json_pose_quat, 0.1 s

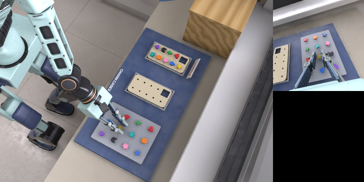R 519 -101 54, 60 -9 -80, -14 -99 0, 21. Camera 672 -401 1098, -13 39 -91, 94 35 2
{"arm": {"position": [0.519, -0.101, 0.054], "rotation": [0.024, 0.945, -0.066, 0.318], "gripper": 0.021}}

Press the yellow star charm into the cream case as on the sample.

{"arm": {"position": [0.528, -0.088, 0.072], "gripper": 0.000}}
